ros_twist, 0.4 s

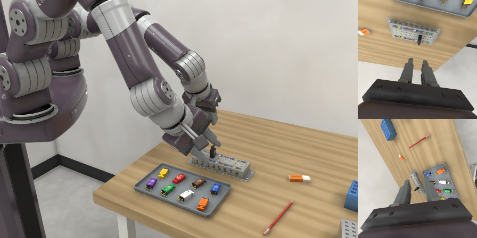R 497 -334 212, 56 36 -74, -63 -40 -67, 36. L 541 -91 183, 32 43 -84, -81 59 -1, 24. Camera 377 -993 586, 7 91 -40, 100 -8 -1

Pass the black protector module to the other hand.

finished: true
